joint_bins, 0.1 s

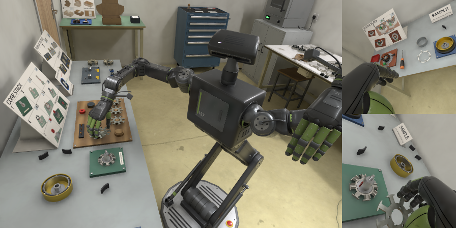R joints 59 81 -56 116 80 -51 11, 466 -311 92, 12 6 -99, 89 44 13, 76, tips 15 2 125, 21 92 126, 4 93 126, -13 88 122, -27 87 110. L joints 30 124 17 97 125 -93 15, 281 403 438, 0 0 -100, -100 0 0, 96, tips 15 12 123, 21 -106 124, 4 -106 125, -13 -107 122, -28 -104 102. Torso joints 345. Base. Camera 804 495 774, -57 -60 -56, -76 65 7

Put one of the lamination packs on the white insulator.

134 110 127 133 101 98 172 161 128 128 128 128 128 128 128 128 128 128 128 128 128 128 128 128 128 128 128 128 128 128 255 128 128 128 128 128 128 128 128 128 128 128 128 128 128 128 128 128 128 128
